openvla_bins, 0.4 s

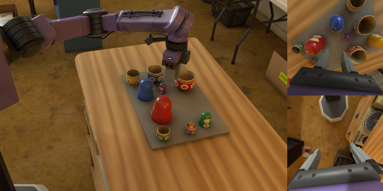R -347 117 632, -4 76 65, 69 -45 57, 94. L 97 -58 1075, -3 77 64, 44 -56 70, 41. Base. Camera 768, 4 -76 -65

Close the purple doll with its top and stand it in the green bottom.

128 128 128 128 128 128 255 116 123 161 128 128 128 112 128 128 128
